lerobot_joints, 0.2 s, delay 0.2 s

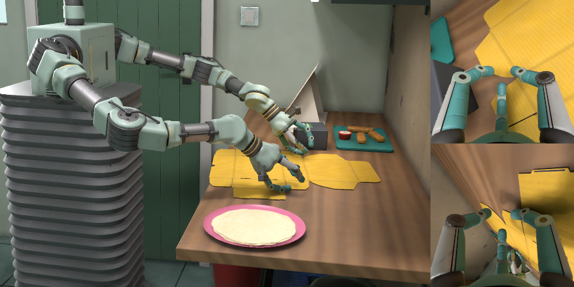R joints 62 33 -67 71 -136 46 61, 745 -184 37, 70 33 -64, -66 64 -39, 41, tips 0 -30 147, 22 12 146, -26 15 147. L joints 73 25 -87 67 -154 54 -42, 764 160 30, 72 -7 -69, -1 -100 10, 32, tips 0 25 147, 22 -13 147, -18 -12 146. Torso joints 346. Base. Camera 807 -1656 558, -18 94 -28, 98 20 2
{"right_j1.pos": 62.1, "right_j2.pos": 32.8, "right_j3.pos": -66.8, "right_j4.pos": 70.9, "right_j5.pos": -136.5, "right_j6.pos": 45.6, "right_j7.pos": 61.1, "right_grip.pos": 29, "right_thumb_x.pos": 0.0, "right_thumb_y.pos": -30.3, "right_thumb_z.pos": 146.6, "right_index_x.pos": 22.3, "right_index_y.pos": 12.5, "right_index_z.pos": 145.8, "right_middle_x.pos": -25.9, "right_middle_y.pos": 15.0, "right_middle_z.pos": 146.8, "left_j1.pos": 72.9, "left_j2.pos": 24.6, "left_j3.pos": -86.8, "left_j4.pos": 66.7, "left_j5.pos": -154.0, "left_j6.pos": 54.3, "left_j7.pos": -42.0, "left_grip.pos": 22, "left_thumb_x.pos": 0.0, "left_thumb_y.pos": 25.4, "left_thumb_z.pos": 146.5, "left_index_x.pos": 21.5, "left_index_y.pos": -12.7, "left_index_z.pos": 146.5, "left_middle_x.pos": -18.0, "left_middle_y.pos": -11.8, "left_middle_z.pos": 145.7, "t1.pos": 345.6, "forward.pos": 0.0, "left.pos": 0.0, "turn_left.pos": 0.0}

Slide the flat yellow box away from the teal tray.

{"right_j1.pos": 57.0, "right_j2.pos": 42.0, "right_j3.pos": -67.1, "right_j4.pos": 91.4, "right_j5.pos": -150.1, "right_j6.pos": 51.4, "right_j7.pos": 76.5, "right_grip.pos": 34, "right_thumb_x.pos": 0.0, "right_thumb_y.pos": -30.7, "right_thumb_z.pos": 146.8, "right_index_x.pos": 31.0, "right_index_y.pos": 18.0, "right_index_z.pos": 147.3, "right_middle_x.pos": -26.2, "right_middle_y.pos": 15.2, "right_middle_z.pos": 146.9, "left_j1.pos": 72.0, "left_j2.pos": 30.7, "left_j3.pos": -87.9, "left_j4.pos": 79.0, "left_j5.pos": -153.0, "left_j6.pos": 53.0, "left_j7.pos": -44.4, "left_grip.pos": 27, "left_thumb_x.pos": 0.0, "left_thumb_y.pos": 25.6, "left_thumb_z.pos": 146.3, "left_index_x.pos": 21.9, "left_index_y.pos": -12.8, "left_index_z.pos": 146.6, "left_middle_x.pos": -28.0, "left_middle_y.pos": -13.2, "left_middle_z.pos": 148.0, "t1.pos": 345.1, "forward.pos": -0.1, "left.pos": 0.0, "turn_left.pos": 0.0}
